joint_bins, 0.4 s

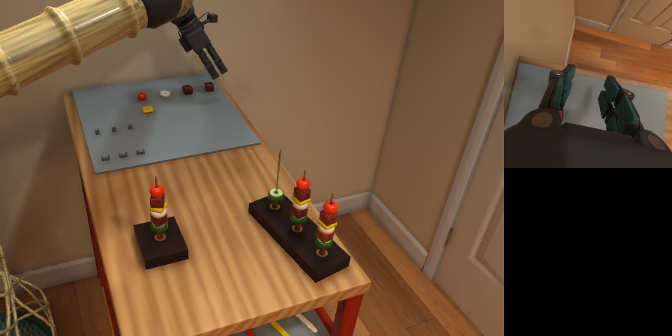R joints 106 -10 62 71 84 66 92, 854 297 113, 50 -7 -87, -13 -99 1, 52. Torso joints 631. Base. Camera 305 -1060 803, 37 72 -59, 91 -42 5

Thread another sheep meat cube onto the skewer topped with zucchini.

114 108 125 97 127 128 126 117 128 128 128 128
